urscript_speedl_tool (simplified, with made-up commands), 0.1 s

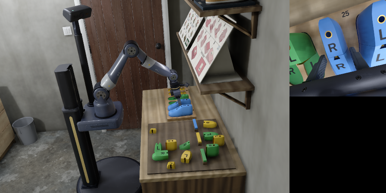R 156 938 1687, 18 98 0, 0 0 -100, 56. Base. Camera 1005, -5 45 89, 99 10 0

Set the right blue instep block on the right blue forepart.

speedl(in_tool([-0.004, 0.006, 0.001, -0.02, 0.00, 0.03]), a=5)
rq_move(113)
set_base([0.000, 0.000, 0.00])
